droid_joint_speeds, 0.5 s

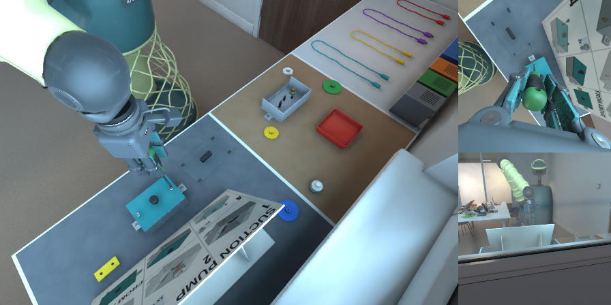R joints 153 29 6 104 -36 -55 -19, 711 -389 225, 0 0 -100, 57 -82 0, 31. Torso joints 531. Camera 960 -454 645, -28 37 -89, 80 60 -1

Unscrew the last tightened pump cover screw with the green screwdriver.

[0.00, -0.45, -0.40, 0.00, 0.72, 0.22, 1.60, 0.81, 0.000]
